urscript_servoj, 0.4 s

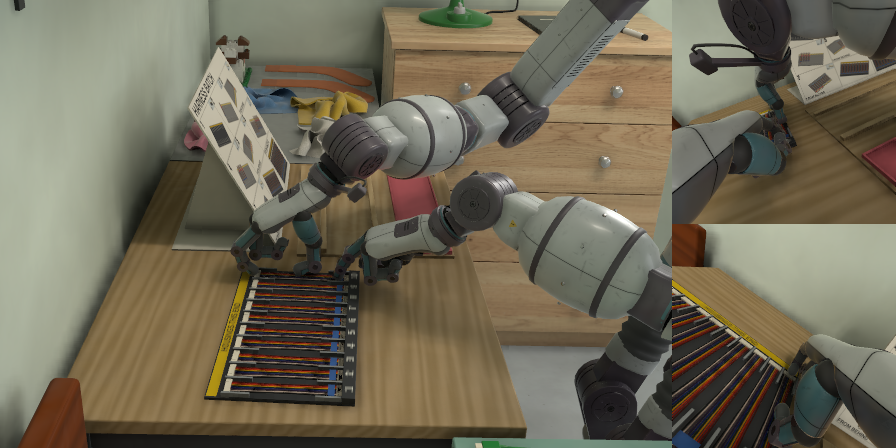R joints 38 23 -48 98 6 -70 48, 671 -30 8, 3 1 -100, 100 5 3, 33, tips 24 25 134, 23 102 137, 9 55 93. L joints 7 18 -31 119 -1 -60 41, 495 3 6, 8 -28 -96, -99 4 -10, 0, tips 44 -96 117, 40 -136 150, 7 -50 81. Torso joints 542. Base. Camera 594 1237 697, -1 -91 -42, -100 0 3
servoj([0.6653, 0.3986, -0.8451, 1.7058, 0.1087, -1.2301, 0.8411]) # right
rq_move(185) # right
set_thumb([0.024, 0.025, 0.134]) # right
set_index([0.023, 0.102, 0.137]) # right
set_middle([0.009, 0.055, 0.093]) # right
servoj([0.1174, 0.3175, -0.5432, 2.0687, -0.0161, -1.0492, 0.7194]) # left
rq_move(255) # left
set_thumb([0.044, -0.096, 0.117]) # left
set_index([0.040, -0.136, 0.150]) # left
set_middle([0.007, -0.050, 0.081]) # left
set_torso([0.542])
set_base([0.000, 0.000, 0.0000])

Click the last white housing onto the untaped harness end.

servoj([0.6811, 0.3954, -0.8527, 1.6885, 0.1251, -1.2354, 0.8379]) # right
rq_move(225) # right
set_thumb([0.025, 0.033, 0.133]) # right
set_index([0.026, 0.082, 0.134]) # right
set_middle([0.009, 0.054, 0.087]) # right
servoj([0.1568, 0.3061, -0.5486, 2.0364, 0.0359, -1.1515, 0.7064]) # left
set_index([0.032, -0.104, 0.156]) # left
set_middle([0.007, -0.050, 0.080]) # left
set_torso([0.540])
